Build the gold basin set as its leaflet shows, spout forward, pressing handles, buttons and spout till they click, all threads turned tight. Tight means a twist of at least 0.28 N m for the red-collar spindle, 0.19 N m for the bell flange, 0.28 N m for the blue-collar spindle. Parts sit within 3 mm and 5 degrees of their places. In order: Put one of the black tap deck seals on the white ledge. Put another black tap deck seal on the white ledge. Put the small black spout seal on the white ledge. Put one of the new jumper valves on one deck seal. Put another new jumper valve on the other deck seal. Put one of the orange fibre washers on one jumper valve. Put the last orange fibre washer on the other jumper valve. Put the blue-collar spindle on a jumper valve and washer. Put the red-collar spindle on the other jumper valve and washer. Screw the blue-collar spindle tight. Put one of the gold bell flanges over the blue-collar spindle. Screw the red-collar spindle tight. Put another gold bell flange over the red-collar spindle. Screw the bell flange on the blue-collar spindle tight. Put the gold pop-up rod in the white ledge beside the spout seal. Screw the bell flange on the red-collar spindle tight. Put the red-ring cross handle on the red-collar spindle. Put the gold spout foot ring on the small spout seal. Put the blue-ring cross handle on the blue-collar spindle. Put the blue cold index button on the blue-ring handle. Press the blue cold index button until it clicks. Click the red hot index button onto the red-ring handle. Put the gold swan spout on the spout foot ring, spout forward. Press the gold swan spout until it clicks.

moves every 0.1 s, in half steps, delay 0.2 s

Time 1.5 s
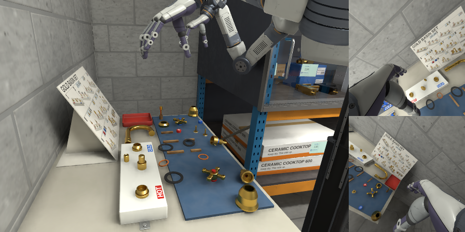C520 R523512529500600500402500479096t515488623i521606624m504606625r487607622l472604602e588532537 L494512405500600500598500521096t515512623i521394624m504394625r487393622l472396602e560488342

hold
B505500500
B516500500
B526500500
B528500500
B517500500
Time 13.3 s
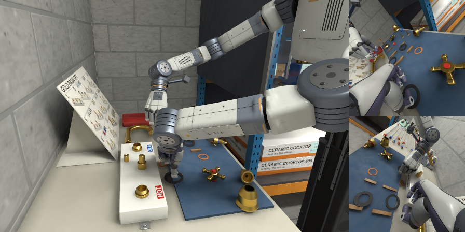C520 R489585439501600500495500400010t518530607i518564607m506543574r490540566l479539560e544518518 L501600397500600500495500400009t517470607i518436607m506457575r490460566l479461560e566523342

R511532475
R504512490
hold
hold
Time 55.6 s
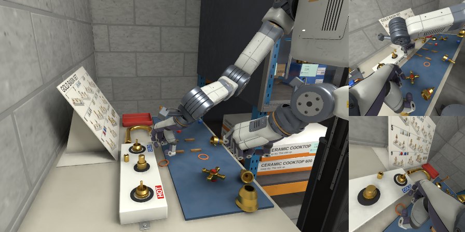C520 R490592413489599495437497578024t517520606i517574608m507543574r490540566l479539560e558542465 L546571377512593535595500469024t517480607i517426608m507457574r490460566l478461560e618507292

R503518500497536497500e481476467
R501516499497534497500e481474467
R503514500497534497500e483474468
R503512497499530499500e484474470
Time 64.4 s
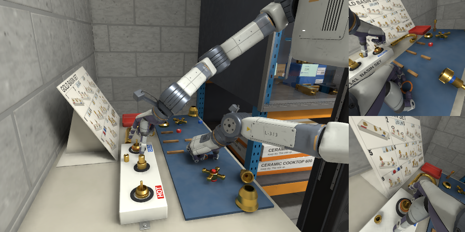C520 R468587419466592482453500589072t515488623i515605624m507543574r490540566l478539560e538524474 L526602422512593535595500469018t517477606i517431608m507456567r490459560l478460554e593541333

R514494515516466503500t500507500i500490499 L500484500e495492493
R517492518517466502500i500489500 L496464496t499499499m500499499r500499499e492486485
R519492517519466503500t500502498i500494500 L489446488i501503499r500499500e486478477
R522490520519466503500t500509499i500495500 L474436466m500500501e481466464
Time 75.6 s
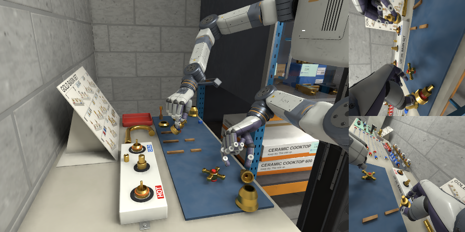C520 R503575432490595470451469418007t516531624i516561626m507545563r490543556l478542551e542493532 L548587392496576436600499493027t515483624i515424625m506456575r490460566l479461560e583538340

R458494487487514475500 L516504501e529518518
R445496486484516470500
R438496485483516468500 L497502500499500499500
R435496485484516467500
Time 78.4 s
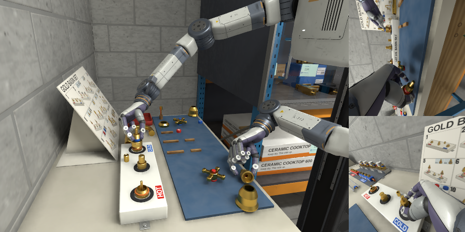C520 R468581420533565432411497454008t516530624i516561626m507545563r490543556l478542551e527500496 L554597394497569428600500495020t515477624i515428625m506456575r490460566l478461559e610554351

Rt499487499i499514499m500501503r500498504l501498503 Lt500496500i500503500
Rt499490500i499511500m500499506r500499503l500499503 Lt500496500i500503500
Rt499494500m500500506r500498507l501498505 Lt500496500i500503500
Ri500501500m500500506r500500504l500499503 Lt500496500i500503500
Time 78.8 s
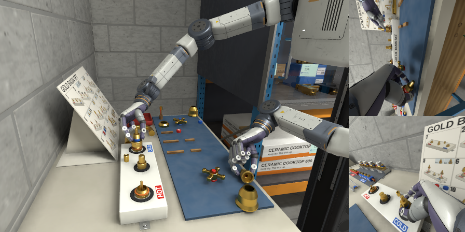C520 R468581420533565432411497454017t516525624i516568626m507545563r490543557l478542552e527500496 L553597394497569428600500495014t515473624i516432625m506456575r490460566l478461559e611554351

Rt500501500m500500505r500500504 Lt500496500i500503500
Rm500499505r500500502l500500502 Lt500496500i500503500
Rr500500502 Lt499499500i499500500
Rr500500502 Lt500493498i500506498m500500498r500500499
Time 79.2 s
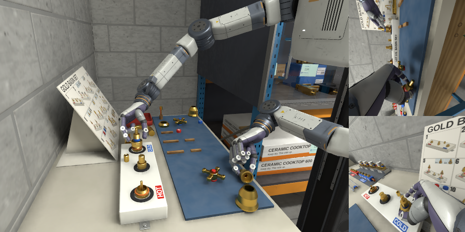C520 R468581420533565432411497454026t515519624i515574626m507544571r490541563l478540556e527500496 L554597394496569428600500495008t516469625i516435625m506456575r490460566l478461559e611554351

Rr500500502l501500502 Lt501487495i502513496m500500497r500500497l501500497
R500498500r500499501 Lt502483494i503517495m500500497
R497490503r500499501 Lm500500497r500500497
R495482509 Li502516495m500500497r500500497l501499497
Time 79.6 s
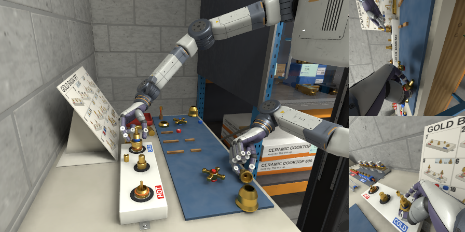C520 R468581420533565432411497454025t515519624i515574626m507543574r490541565l479539559e527500496 L554597394496569428600500495005t515467624i515436625m507456573r490460565l479461558e611554351

R495478512 Lm500500497r500500497
R496480510 Lm500500497r500500497
R496486507 Lm500500497r500500497l500500498
hold
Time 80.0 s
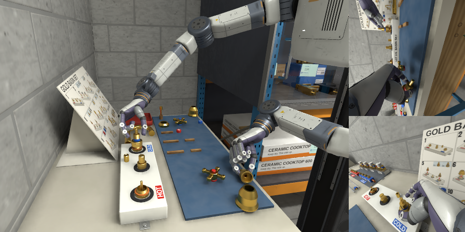C520 R467578422533565432411497454025t515519624i515574626m507543574r490540566l479540559e527498498 L554597394496569428600500495005t516467624i515437625m507456569r490460561l479460555e611554351

Lm500500497r500499497l500500498
hold
Lt501484495m500500497l500499499
Rt500499500i500502500
Rt500493501i501509501m499501511 Lm500499498r499499499l500499499
Rt500482501i504521501m498512533
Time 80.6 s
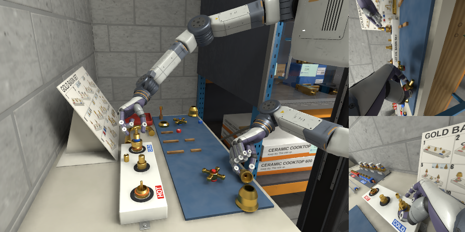C520 R467577422533565432411497454025t515519624i515574626m507543574r490540566l479540559e526497499 L554597394496569428600500495005t516467624i515437625m507456564r490459557l479460552e611554351

Rt500474499i507526499m499542547
Rt500476498i506520498m500555538 Lr500498499l500499500
Ri505512498m502549518
Rm501528503
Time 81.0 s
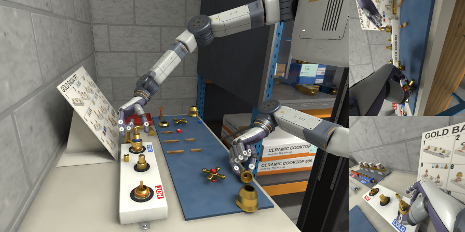C520 R467577422533565432411497454069t515499625i520598626m505567617r490540566l479540559e526497499 L554597394496569428600500495006t516467624i515437625m507455563r490458556l478459551e611554351

hold
Rt500499500m500504499
R500500500503502500500t500508501i500490500m500491499
R500500500507510498500t500511501m500488499
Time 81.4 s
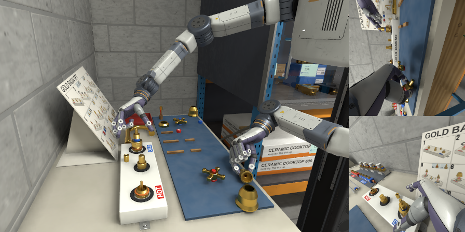C520 R467577422533565432411497454096t515488623i524605625m506605626r490540566l479540559e526497499 L554597394496569428600500495006t516467624i515437625m507455563r490457556l478458551e611554351

R500500500514520496500t500506502i500497501m500497500r500500499
R503500500518526495500t500500501i500499500m500498501r499500500
R503502500520528496500t500499500i500498500m500498500r499500500
R501502499520528496500t500500499i500498499r500500501
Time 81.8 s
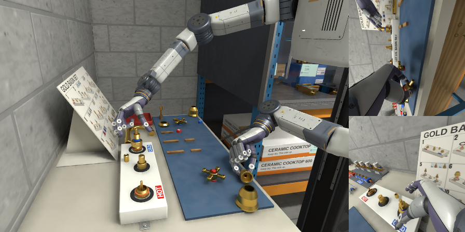C520 R467577422529568433408500460085t515496625i524596626m506597625r490540566l479540559e526494501 L553597394496569428600500495006t516467624i515437625m507455563r490457556l478458551e611554351

R500502500522530496500i500499499r501500500
R500502500524530494500t500503499
R501502499524532494500t500504500i500497500m500497500
R500502497524532494500t500502500i500500501m500499500
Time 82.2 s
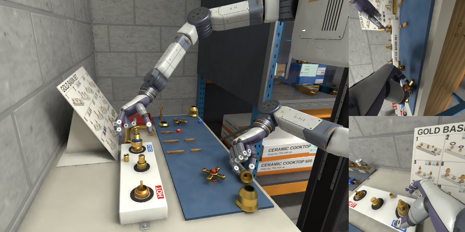C520 R467578422517578439402508482084t515496624i524595625m506595625r490540566l479540560e525486502 L554597394496569428600500495006t516467624i515437625m507455563r490457556l478458551e611554351

R501502499525534493500i500501500
R500502497527534494500i500501500m500501500e491484468
R500504497527534494500e496504475
R501506496527534494500e499520477 Lt499489496i502512496
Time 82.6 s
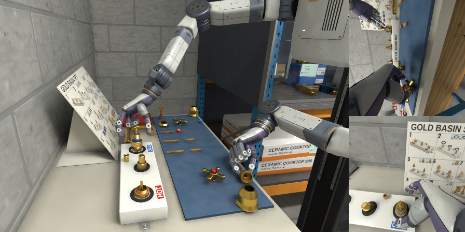C520 R466579423509585448401512503080t515499624i524594626m506593625r490540566l479540560e523482498 L554597394496569428600500495006t516467624i515437625m507455563r490457556l478458551e611554351

R500502497524534494500e499524475 Lt499490497i502511497
R500504497525534493500 Lt499494498i501507498
R500504497524534494500
R498502496525534496500 Lt501493498
